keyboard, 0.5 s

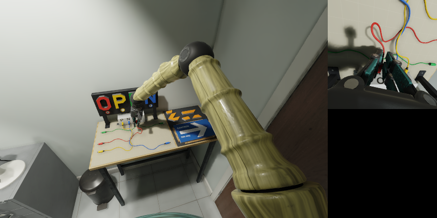R -204 677 691, -15 99 3, -98 -15 -13, 11. Camera 757, 0 62 79, 100 0 0

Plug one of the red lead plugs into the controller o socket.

> a13 f29 w16 q6 l7 x11
